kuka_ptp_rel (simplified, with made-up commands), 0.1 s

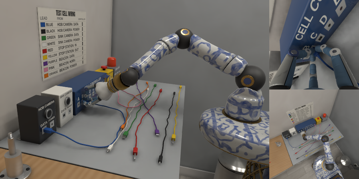R joints 22 63 55 94 47 -45 102, 756 113 53, 82 -2 -57, -57 -4 -82, 7, tips 0 -6 142, 13 4 145, -14 3 145. Torso joints 524. Base. Camera 316 962 433, 23 -92 -32, -96 -26 7

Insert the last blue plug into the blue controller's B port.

GRIP(11.0)
SET_thumb({thumb_x 0.0, thumb_y -1.7, thumb_z -0.7})
SET_index({index_x 0.8, index_y 1.1, index_z -0.7})
SET_middle({middle_x -1.0, middle_y 1.0, middle_z -0.6})
